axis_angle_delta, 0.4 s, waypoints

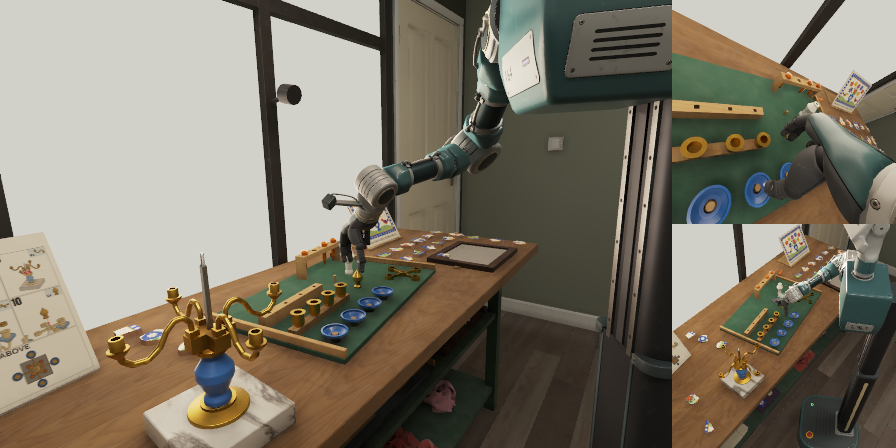R 378 -320 131, 0 -1 -100, 51 -86 1, 73, tips 15 3 124, 23 91 125, 6 91 125, -10 40 66, -22 39 60. Base. Camera 248 553 399, 19 -96 -19, -98 -18 -4

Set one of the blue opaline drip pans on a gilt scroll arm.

position: -6.4 -5.7 -5.9; rotation: 0.14 0.00 -0.99 6.0; gripper: 7.3; thumb: 0.0 0.0 0.0; index: 0.0 0.0 0.0; middle: 0.0 0.0 0.0; ring: 0.0 0.0 0.0; little: 0.0 0.0 0.0
base: 0.0 0.0 0.0
